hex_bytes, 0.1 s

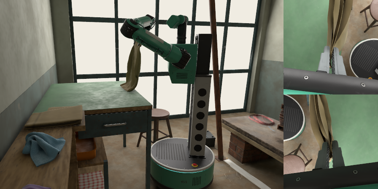R -56 15 1907, -18 90 -41, -93 -29 -23, 8. L -16 25 1768, -36 90 26, 93 30 23, 6. Base. Camera 1225, 0 25 97, 100 -1 0

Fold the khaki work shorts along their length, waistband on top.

8168917B37CF7F2806F318247697B681D808811F7B800800800
